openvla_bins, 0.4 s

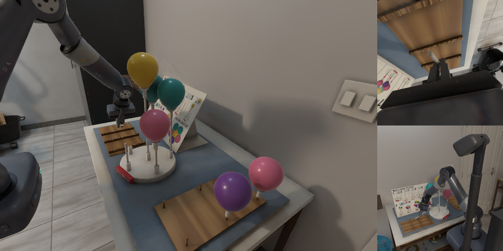R -333 -5 871, -32 65 69, -82 18 -55, 6. Base. Camera 1340, 5 -89 -45

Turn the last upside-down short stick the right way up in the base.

154 129 85 47 146 80 1 128 128 128
